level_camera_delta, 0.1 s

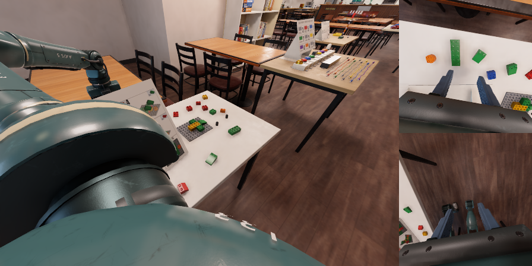R 413 163 76, 0 100 0, 67 -1 -74, 54. L -378 355 519, 0 100 0, 81 0 58, 53. Base. Head 50 44. Camera 504, 0 69 72, 100 0 0

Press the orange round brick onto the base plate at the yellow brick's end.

R500500500500500500500 L462538466500486500500 B500500500
